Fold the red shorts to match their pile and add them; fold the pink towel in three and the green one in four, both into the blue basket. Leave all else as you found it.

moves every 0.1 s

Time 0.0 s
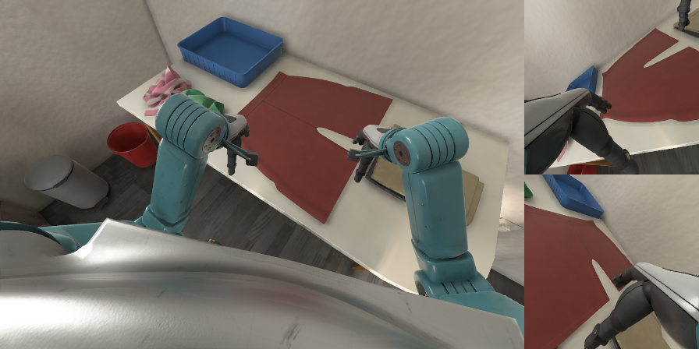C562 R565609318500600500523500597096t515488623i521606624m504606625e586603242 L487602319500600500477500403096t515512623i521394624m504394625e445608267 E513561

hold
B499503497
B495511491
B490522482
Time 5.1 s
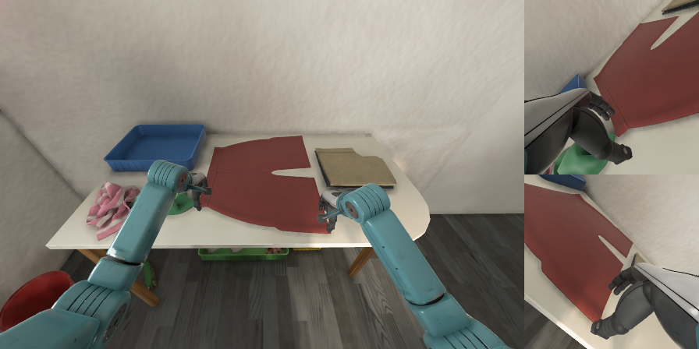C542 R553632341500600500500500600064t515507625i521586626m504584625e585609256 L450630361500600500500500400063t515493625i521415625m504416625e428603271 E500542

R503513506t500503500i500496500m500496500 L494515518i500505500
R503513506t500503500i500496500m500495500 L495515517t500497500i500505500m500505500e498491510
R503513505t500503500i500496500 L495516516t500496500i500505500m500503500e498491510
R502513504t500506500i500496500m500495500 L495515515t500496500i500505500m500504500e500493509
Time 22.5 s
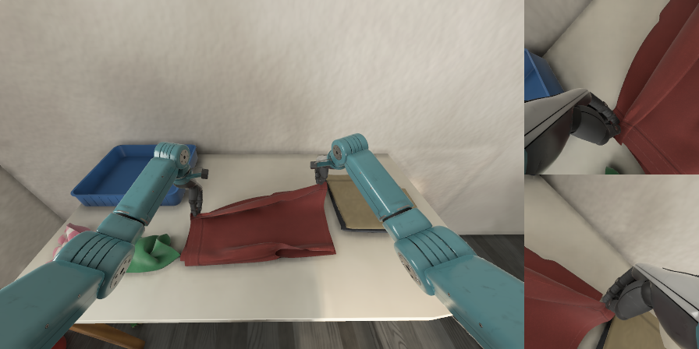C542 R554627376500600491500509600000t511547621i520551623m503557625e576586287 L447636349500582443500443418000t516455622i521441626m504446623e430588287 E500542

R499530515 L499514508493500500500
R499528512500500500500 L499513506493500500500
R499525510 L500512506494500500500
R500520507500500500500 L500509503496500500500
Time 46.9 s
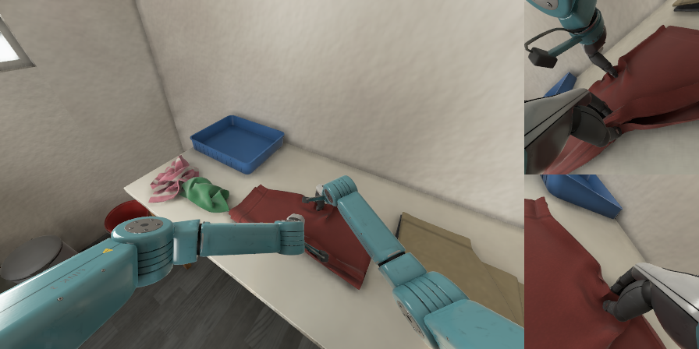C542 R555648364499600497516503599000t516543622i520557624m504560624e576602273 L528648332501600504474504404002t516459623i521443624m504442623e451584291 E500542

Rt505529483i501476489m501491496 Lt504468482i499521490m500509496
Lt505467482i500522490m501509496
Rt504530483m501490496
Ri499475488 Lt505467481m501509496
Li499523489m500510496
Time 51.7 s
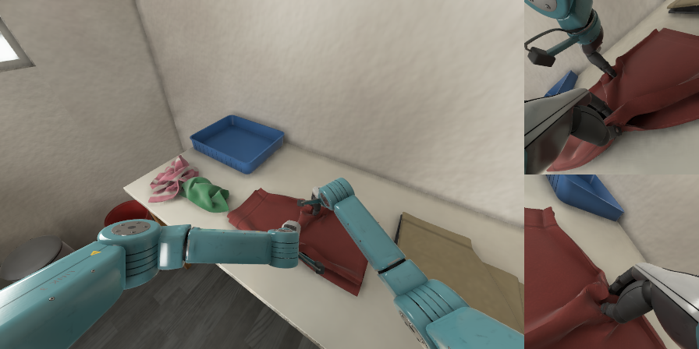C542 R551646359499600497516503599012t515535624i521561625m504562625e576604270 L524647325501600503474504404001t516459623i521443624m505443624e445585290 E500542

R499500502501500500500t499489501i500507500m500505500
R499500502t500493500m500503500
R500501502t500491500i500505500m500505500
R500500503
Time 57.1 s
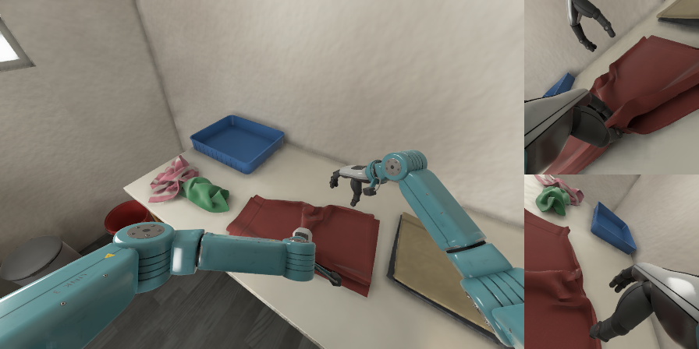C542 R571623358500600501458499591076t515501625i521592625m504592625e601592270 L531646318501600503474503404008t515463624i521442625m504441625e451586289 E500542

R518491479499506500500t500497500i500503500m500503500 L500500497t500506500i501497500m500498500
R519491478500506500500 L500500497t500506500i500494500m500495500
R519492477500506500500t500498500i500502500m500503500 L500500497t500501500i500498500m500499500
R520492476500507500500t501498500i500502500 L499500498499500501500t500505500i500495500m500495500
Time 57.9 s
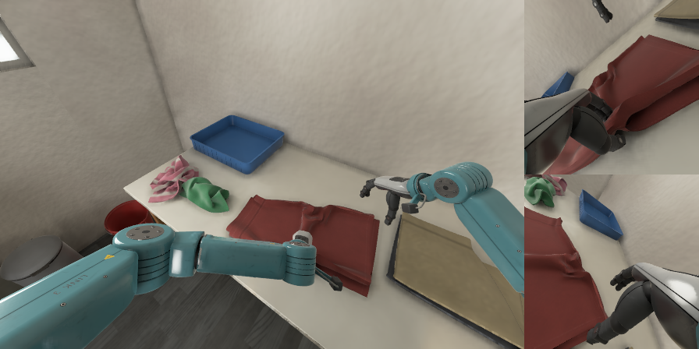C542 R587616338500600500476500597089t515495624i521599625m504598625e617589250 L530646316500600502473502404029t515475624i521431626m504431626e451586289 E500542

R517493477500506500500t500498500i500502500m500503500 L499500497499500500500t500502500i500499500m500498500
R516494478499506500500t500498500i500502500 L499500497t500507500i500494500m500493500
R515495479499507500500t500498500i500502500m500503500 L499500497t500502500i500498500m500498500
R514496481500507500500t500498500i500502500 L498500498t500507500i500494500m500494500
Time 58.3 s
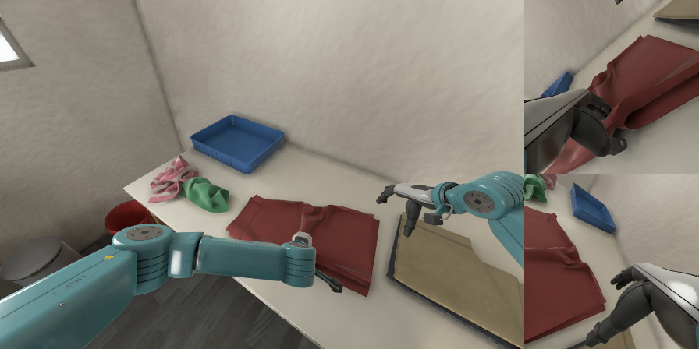C542 R594613329500600500485500599095t515492624i522602625m504601625e622586240 L530646314500600501473501404039t515480624i521426626m504426626e450587289 E500542

R513496483500506500500t500498500i500502500m500503500 L498500498t501502500i500498500m500499500
R510496486499506500500t500498499i500502500 L498500498t501507500i500494500m500494500
R508497489499507500500m500502500 L499500497499500500500t500501500i500499500m500499500
R506499492500507500500t500498499i500502499m500503500 L499500498t500506500i500494500m500494500
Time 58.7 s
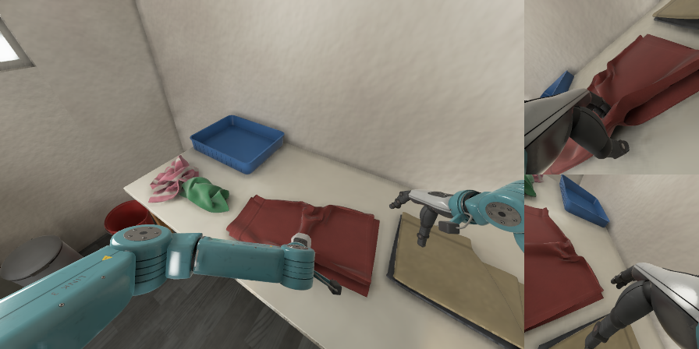C542 R598611323500600500495500600096t515489623i522603625m504604625e625585234 L529646313500600500474500404049t515485624i521422626m504421626e449587289 E500542

R504499495500506500500 L499499498t500506500i500494500m500494500
L498494498500497500500t500505500
R500500499t500499500 L497489498500495500500
Ri500504499 L497482499500494500500
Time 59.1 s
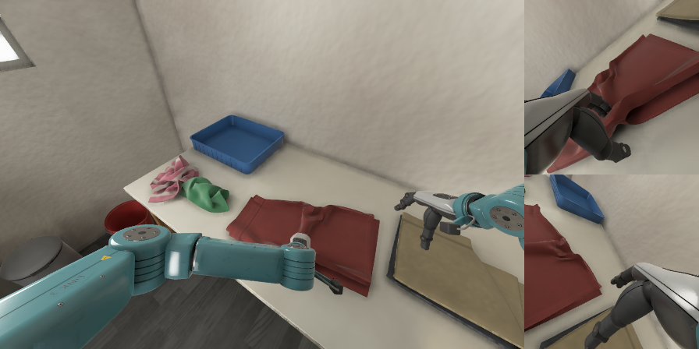C542 R599611321500600500500500600096t515488623i521602625m504607625e625585232 L528644313501600500477500403060t515490624i521416626m504416626e449587289 E500542

L496478500500494501500
L495480501500493501500e501492505
L495485502500493500500t500501500
L495492504500490500500
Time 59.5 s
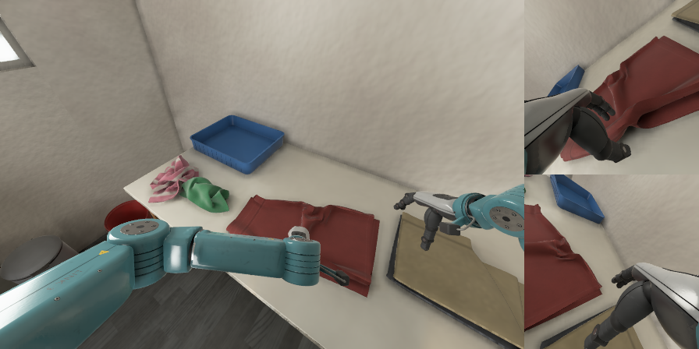C542 R599611321500600500500500600096t515488623i522606624m504607625e625585232 L526636313500600500487500401060t515490624i521416626m504416626e449584290 E500542

L493498505500486500500
L490500507500483500500
L487500509500483500500i500499500m500499500
L484500512500483500500
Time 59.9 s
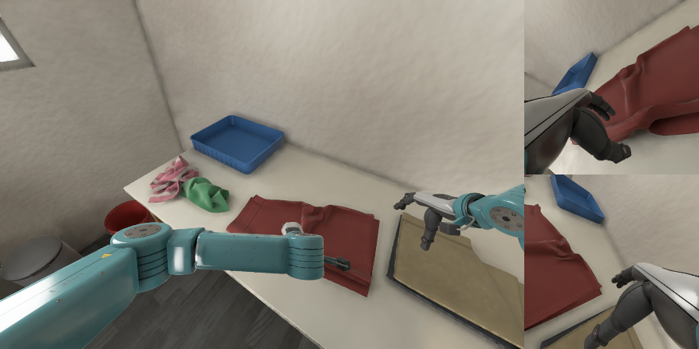C542 R599611321500600500500500600096t515488623i522606624m504607625e625585232 L522635316501600500509500400061t515491624i521416626m504415626e451586289 E500542

L482500514500484501500t500501500
L479500517500484501500e496498502
L477501518500483500500i500499500e494498503
L475500520500483500500
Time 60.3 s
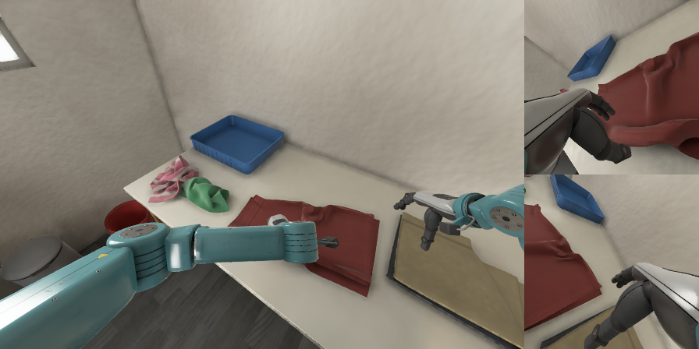C542 R599611321500600500500500600096t515488623i522606624m504607625e625585232 L514635323500600500533500406062t515492624i521415626m504415626e449586289 E500542

L473500522500484500500t500501500m500499500
L470500524500484500500
L468500526500483500500
L467500528500483501500
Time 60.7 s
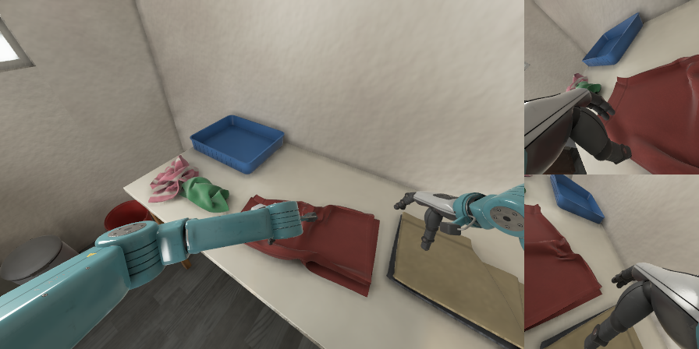C542 R599611321500600500500500600096t515488623i522606624m504607625e625585232 L502635333501600499555499416063t515492624i522414626m504414626e445586290 E500542

L465500529501484501500t500501500i500499500m500499500
L464500530501484500500e490492505
L465500530500485500500
L477500519500490500500
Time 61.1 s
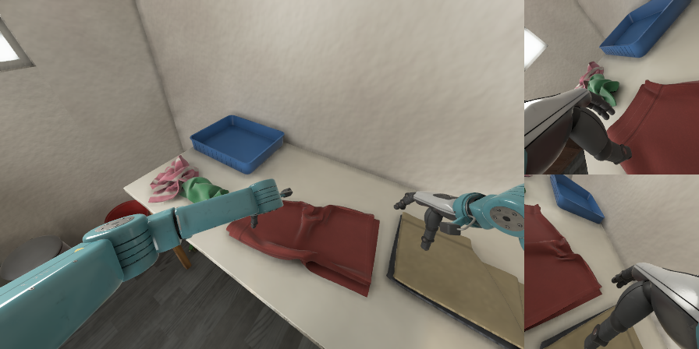C542 R599611321500600500500500600096t515488623i522606624m504607625e625585232 L487635345500600500573500432065t515493624i522414626m504413626e441583292 E500542

L492500507
hold
hold
hold
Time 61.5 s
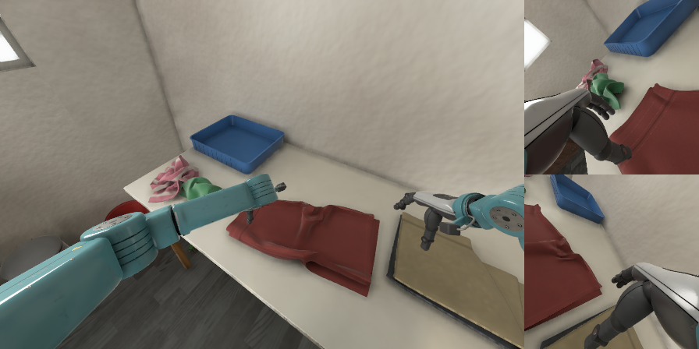C542 R599611321500600500500500600096t515488623i522606624m504607625e625585232 L484635347500600500575500434065t515493624i522413626m504413626e441582292 E500542

L496505496500499500500t500499500i500501500m500501500
L492510493500497500500
L489513492500497500500t500496500i499502500m500502500
L491513493499497499500t500498500
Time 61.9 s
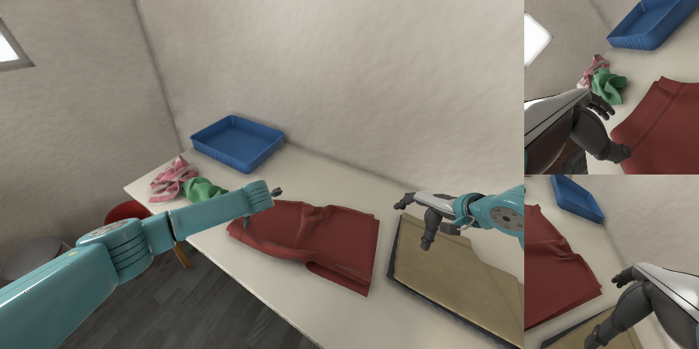C542 R599611321500600500500500600096t515488623i522606624m504607625e625585232 L481639345500600500577500437061t515491624i521415626m504415626e439585291 E500542

L493512494499497499500t500496500i500502500
L495511496499497499500t500501500i500501500
L497510497t500501500
L499510499500499500500
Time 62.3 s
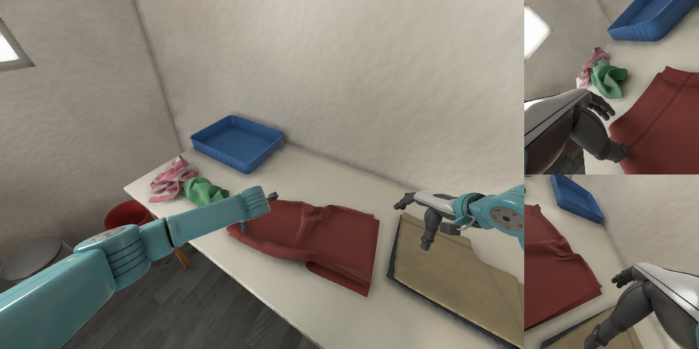C542 R599611321500600500500500600096t515488623i522606624m504607625e625585232 L479644343502600499579498439060t515490624i521416626m504415626e437587289 E500542

L499509499
L500509499
L499508500
L500507500
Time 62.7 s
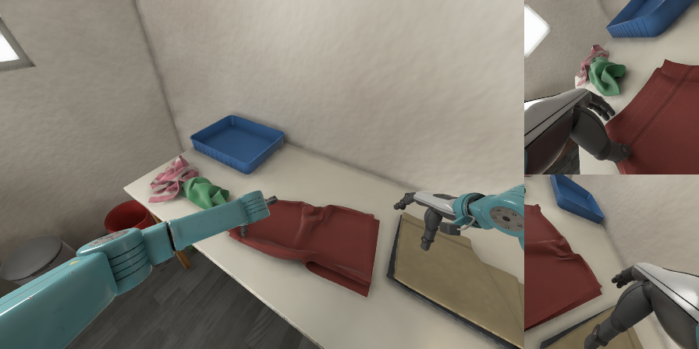C542 R599611321500600500500500600096t515488623i522606624m504607625e625585232 L479647343502600499580498440060t515491624i521416626m504415626e438589288 E500542

L500504500
hold
hold
hold
L501501498t500498500i500501500m500501500
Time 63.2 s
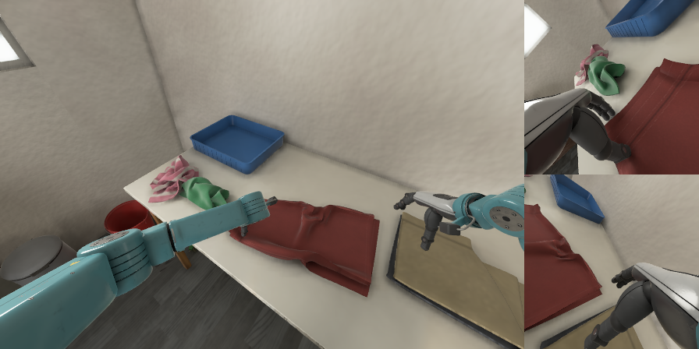C542 R599611321500600500500500600096t515488623i522606624m504607625e625585232 L479648343502600499580498439061t515491624i521416626m504415626e438589288 E500542

L503501497t500489499i500506499m500504499
L504502497t500495500i500504500m500505500
L504502497t500493500i500504500m500503500
L503501497t501479497i500513499m500508499
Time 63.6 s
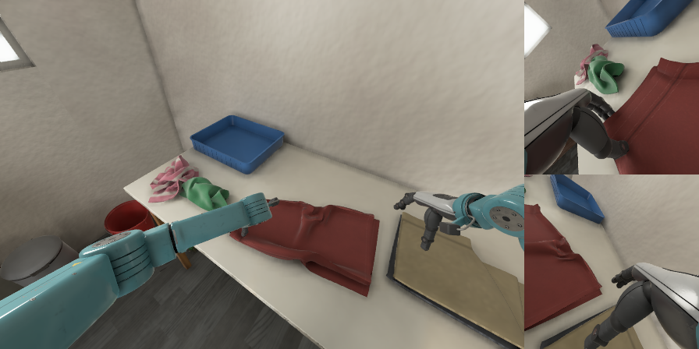C542 R599611321500600500500500600096t515488623i522606624m504607625e625585232 L481648342502600499580498440048t515483624i521421625m504420625e439589287 E500542

L503501497t503466491i500523495m500513497
L503502497t503463487i499525493m500516496
L503501498t502478492i499515496m500512498
L503500498t500495500i500506500m500507500
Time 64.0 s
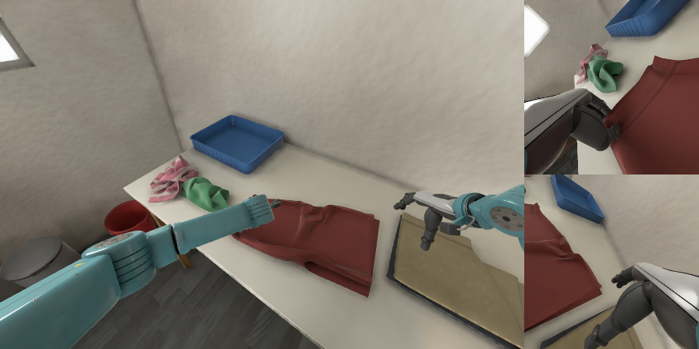C542 R599611321500600500500500600096t515488623i522606624m504607625e625585232 L482648341502600499580498439004t517456618i520440622m504435623e440590287 E500542

L503500498t500499501i500504500m500504500
L503501498t499504502i500501500m500501500
L503501498t499511504i500496501m500499501
L502501498t498516505i501493502m500497502
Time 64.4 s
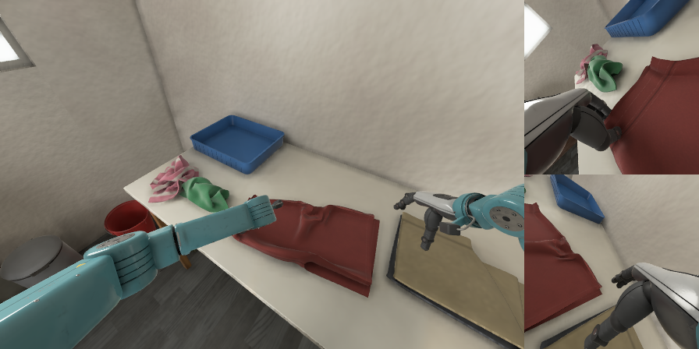C542 R599611321500600500500500600096t515488623i522606624m504607625e625585232 L483648340501600499580498439011t516462621i520438624m504435624e441590287 E500542

L502501498t499511504i501496502m500500502
L502501498t499503502i500498501m500499501
L502502498t500494499i500503499m500502499
L502502498t501486496i500509498m500505498
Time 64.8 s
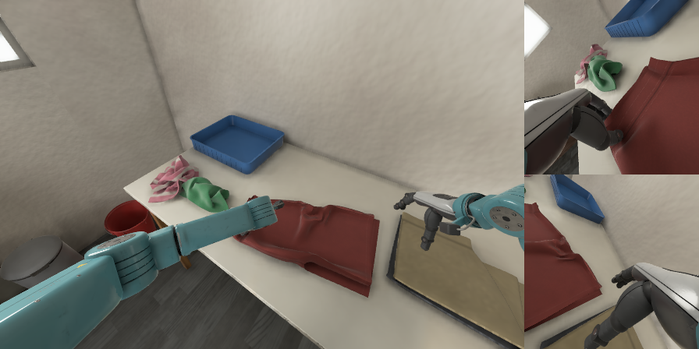C542 R599611321500600500500500600096t515488623i522606624m504607625e625585232 L484648339502600499580498439014t515464623i521436624m504434625e441590287 E500542

Lt502482493i500512496m500507497
Lt502486495
Lt501487495i499510497m500506499
L501501500t502480490i499514494m501508497
Lt503476487i499518493m501510496
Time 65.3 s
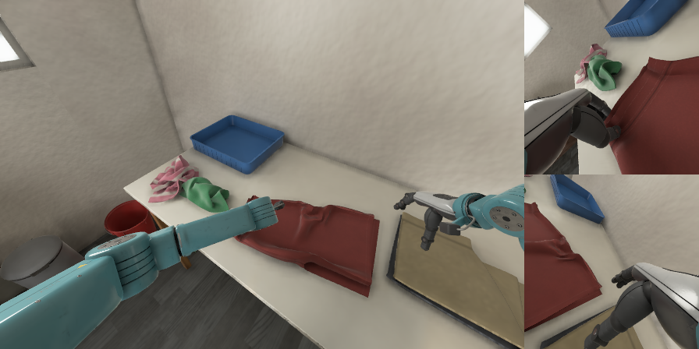C542 R599611321500600500500500600096t515488623i522606624m504607625e625585232 L484648339502600499580498439002t516457621i521441624m504440624e441590287 E500542

Lt504474485i499520491m501509496
Lt504474485
Lt504473485i499521491m500508497
Li499522491
